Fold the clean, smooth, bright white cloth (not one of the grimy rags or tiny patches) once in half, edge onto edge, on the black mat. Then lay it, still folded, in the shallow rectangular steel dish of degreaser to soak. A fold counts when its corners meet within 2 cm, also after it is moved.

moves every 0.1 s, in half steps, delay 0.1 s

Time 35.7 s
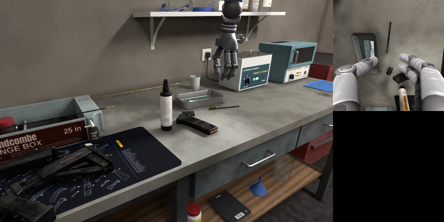C523 R556559489495599511529512405055t500461677i515538678m485538679e661454441

hold
hold
hold
hold
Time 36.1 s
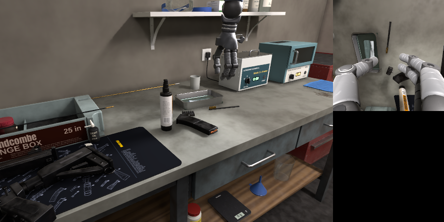C523 R556559489495599511529512405055t500461677i515538678m485538679e661454441

hold
hold
hold
hold
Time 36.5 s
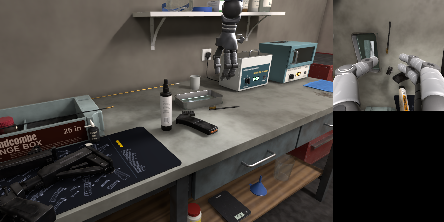C523 R556559489495599511529512405055t500461677i515538678m485538679e661454441

hold
hold
hold
hold
